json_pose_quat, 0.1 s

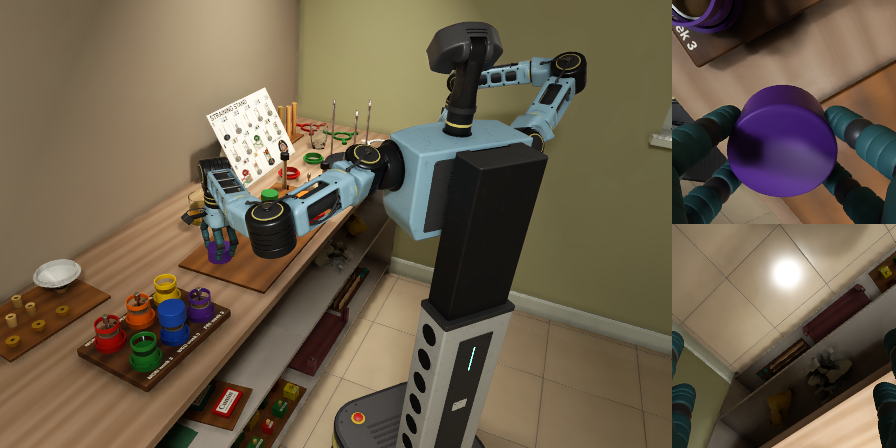R 394 -263 284, 0 0 -100, 0 100 0, 112, tips 19 -66 131, 19 66 131, -19 66 131, -19 -66 131. L 276 524 154, 1 0 -100, 99 17 1, 45, tips 19 30 131, 19 -32 131, -19 -31 131, -19 29 131. Base. Camera -861 782 927, 76 -40 -51, -43 -90 6
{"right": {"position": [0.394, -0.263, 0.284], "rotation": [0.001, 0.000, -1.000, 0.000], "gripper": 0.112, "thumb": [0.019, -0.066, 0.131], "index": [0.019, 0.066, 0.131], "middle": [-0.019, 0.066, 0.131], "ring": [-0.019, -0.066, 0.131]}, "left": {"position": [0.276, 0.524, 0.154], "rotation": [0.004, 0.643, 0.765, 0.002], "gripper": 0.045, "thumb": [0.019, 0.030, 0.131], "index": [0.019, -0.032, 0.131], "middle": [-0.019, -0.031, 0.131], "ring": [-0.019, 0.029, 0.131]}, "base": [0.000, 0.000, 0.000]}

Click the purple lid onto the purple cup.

{"right": {"rotation": [0.000, 0.000, -1.000, 0.000]}, "left": {"position": [0.220, 0.574, 0.152], "rotation": [-0.001, 0.643, 0.765, 0.001], "gripper": 0.030, "thumb": [0.019, 0.006, 0.123], "index": [0.019, 0.005, 0.117], "middle": [-0.019, 0.005, 0.117], "ring": [-0.019, -0.005, 0.117]}}
